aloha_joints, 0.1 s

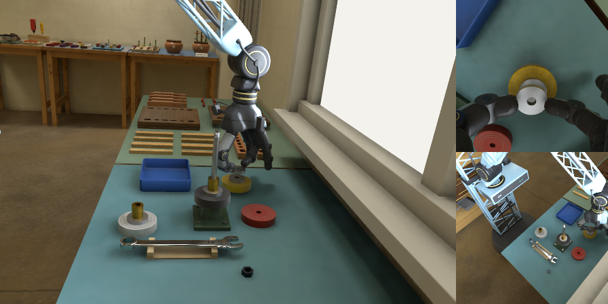R joints -10 43 3 90 -3 47 -25, 779 161 63, 0 0 -100, 76 65 0, 32, tips 0 -29 158, 30 94 176, 0 26 160, -30 94 177. Torso joints 471. Camera 617 -749 441, 14 93 -34, 99 -12 8
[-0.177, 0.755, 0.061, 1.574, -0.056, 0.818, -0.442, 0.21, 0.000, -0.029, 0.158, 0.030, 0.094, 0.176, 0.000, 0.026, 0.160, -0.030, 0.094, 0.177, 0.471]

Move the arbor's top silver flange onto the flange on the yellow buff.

[-0.180, 0.772, 0.061, 1.574, -0.057, 0.802, -0.439, 0.11, 0.000, -0.021, 0.154, 0.030, 0.095, 0.176, 0.000, 0.012, 0.154, -0.030, 0.094, 0.177, 0.471]
